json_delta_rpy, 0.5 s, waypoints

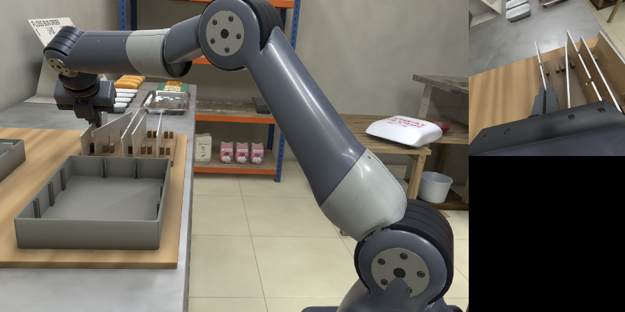R 559 -470 78, -1 -67 -74, -100 1 0, 3. Base. Camera 347 441 329, -11 -94 -33, -99 9 7

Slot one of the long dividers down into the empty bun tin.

{"arm": {"position": {"x": -1.5, "y": 9.9, "z": 56.8}, "rotation": {"roll": -0.1, "pitch": -0.1, "yaw": 0.0}, "grip": 0.00}, "base": {"forward": 0.0, "left": 0.3, "turn_left": 0.0}}
